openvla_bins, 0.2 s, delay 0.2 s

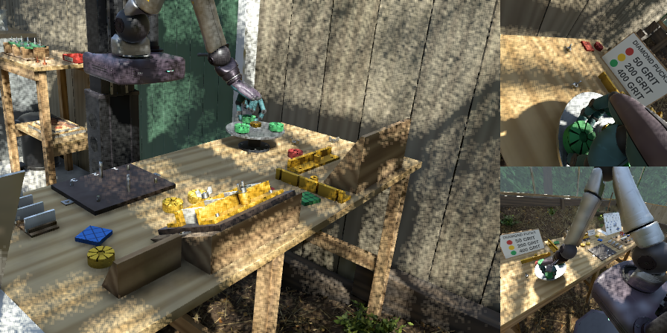R -2 -170 1601, -6 93 35, 97 13 -20, 41, tips 15 16 124, 24 72 125, 6 72 123, -10 43 56, -22 43 50. Base. Camera 501, 7 -93 -36

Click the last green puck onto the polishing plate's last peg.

128 128 128 128 128 128 69 128 128 128 128 128 128 128 128 128 128 128 128 128 128 128 128 128 128
